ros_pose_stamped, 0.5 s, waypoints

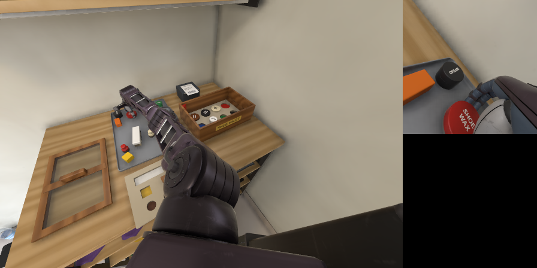R 531 -622 26, 5 -5 -100, 77 -63 7, 49, tips 13 8 105, 20 70 105, 5 69 105, -8 33 50, -18 34 45. Base. Head -83 49. Camera 61 -81 526, 8 -65 -75, -99 -12 0
pose: {position: {x: 0.5306, y: -0.6220, z: 0.0257}, orientation: {x: 0.902, y: 0.430, z: 0.012, w: 0.032}}
gripper: {position: 0.0488}
thumb: {thumb_x: 0.0128, thumb_y: 0.0082, thumb_z: 0.1047}
index: {index_x: 0.0202, index_y: 0.0697, index_z: 0.1051}
middle: {middle_x: 0.0048, middle_y: 0.0694, middle_z: 0.1049}
ring: {ring_x: -0.0083, ring_y: 0.0334, ring_z: 0.0499}
little: {little_x: -0.0180, little_y: 0.0338, little_z: 0.0446}
base: {forward: 0.0000, left: 0.0000, turn_left: 0.000}
head: {pan: -1.448, tilt: 0.849}

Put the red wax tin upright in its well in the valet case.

pose: {position: {x: 0.4779, y: -0.6377, z: 0.1066}, orientation: {x: 0.915, y: 0.401, z: 0.013, w: 0.029}}
gripper: {position: 0.0337}
thumb: {thumb_x: 0.0137, thumb_y: 0.0217, thumb_z: 0.1035}
index: {index_x: 0.0197, index_y: 0.0637, index_z: 0.1047}
middle: {middle_x: 0.0049, middle_y: 0.0621, middle_z: 0.1034}
ring: {ring_x: -0.0083, ring_y: 0.0345, ring_z: 0.0482}
little: {little_x: -0.0180, little_y: 0.0349, little_z: 0.0430}
base: {forward: 0.0001, left: 0.0001, turn_left: 0.000}
